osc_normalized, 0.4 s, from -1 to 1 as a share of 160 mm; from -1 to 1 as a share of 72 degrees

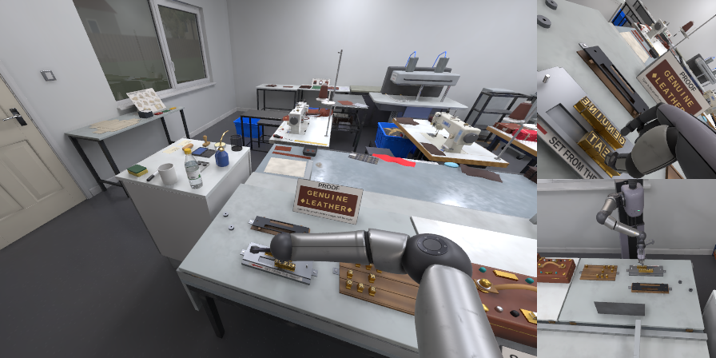R 534 -56 75, -2 2 -100, 95 -32 -2, 17, tips 13 19 105, 12 61 106, 6 36 55, -8 35 50. Base. Camera 140 0 672, 82 0 -57, 0 -100 0

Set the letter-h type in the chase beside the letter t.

[-0.110, -0.656, 0.016, -0.009, -0.005, 0.018, 0.51, 0.000, 0.000, 0.000, 0.000, 0.000, 0.000, 0.000, 0.008, 0.025, 0.000, -0.005, 0.018, 0.000, 0.000, 0.000]
